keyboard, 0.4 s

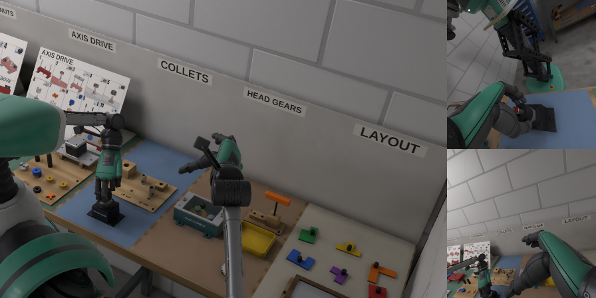R 19 666 941, -57 52 63, 59 -27 76, 96, tips 15 -12 123, 21 106 124, 4 106 125, -13 107 122, -28 104 102. L -260 1052 1237, -1 100 1, -3 -1 100, 38, tips 15 -18 125, 24 -71 126, 6 -71 125, -10 -43 56, -22 -42 51. Base. Camera 1148, 6 57 82, 99 -10 0

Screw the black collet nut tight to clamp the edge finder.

L> i1 q47 z6 thumb 0 0 -1 index 0 -3 0 middle 0 -4 0 ring 0 0 7 little 0 2 5
